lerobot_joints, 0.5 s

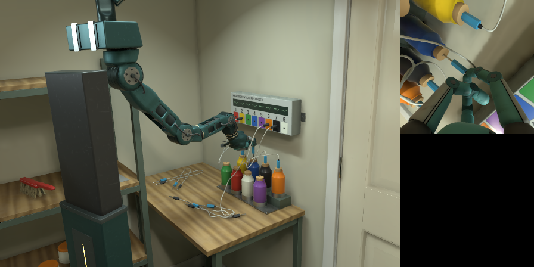R joints 13 35 65 0 -77 0, 728 -151 260, 88 -20 -44, 43 -10 90, 13, tips 0 29 106, 6 4 150, -7 4 151. Torso joints 835. Base. Camera -727 -948 755, 77 59 -25, 60 -80 -5
{"j1.pos": 13.2, "j2.pos": 35.3, "j3.pos": 65.2, "j4.pos": 0.3, "j5.pos": -76.6, "j6.pos": -0.3, "grip.pos": 9, "thumb_x.pos": 0.0, "thumb_y.pos": 29.2, "thumb_z.pos": 105.9, "index_x.pos": 6.3, "index_y.pos": 3.6, "index_z.pos": 150.3, "middle_x.pos": -7.0, "middle_y.pos": 4.0, "middle_z.pos": 150.5, "t1.pos": 835.1, "forward.pos": 0.0, "left.pos": 0.0, "turn_left.pos": 0.0}

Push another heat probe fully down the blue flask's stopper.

{"j1.pos": 13.2, "j2.pos": 36.1, "j3.pos": 58.0, "j4.pos": 0.3, "j5.pos": -70.6, "j6.pos": -0.3, "grip.pos": 13, "thumb_x.pos": 0.0, "thumb_y.pos": 29.2, "thumb_z.pos": 106.9, "index_x.pos": -11.1, "index_y.pos": -6.4, "index_z.pos": 138.1, "middle_x.pos": 9.8, "middle_y.pos": -5.3, "middle_z.pos": 139.3, "t1.pos": 834.9, "forward.pos": 0.0, "left.pos": 0.0, "turn_left.pos": 0.0}
